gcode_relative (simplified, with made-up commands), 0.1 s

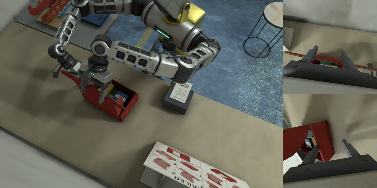R 509 -157 54, -10 59 -80, 15 -79 -60, 78. L 577 33 269, 54 10 -84, 19 -98 0, 76. Base. Camera 696 412 990, -31 -30 -90, -68 73 -1

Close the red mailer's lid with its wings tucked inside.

T1 G91 G1 X0.0 Y0.0 Z0.0 A0.0 B0.0 C0.0 S75.9
